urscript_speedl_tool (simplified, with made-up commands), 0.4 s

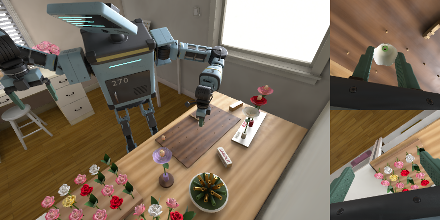R -531 348 533, 0 100 0, 93 0 37, 110. L 156 704 725, 0 100 0, 36 0 93, 36. Base. Camera 780, -6 63 77, 100 9 0

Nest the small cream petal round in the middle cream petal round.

right: speedl(in_tool([0.000, 0.000, 0.000, 0.00, 0.00, 0.00]), a=5)
right: rq_move(0)
left: speedl(in_tool([-0.091, 0.002, -0.196, 0.00, 0.00, 0.00]), a=5)
left: rq_move(177)
set_base([0.000, 0.000, 0.000])
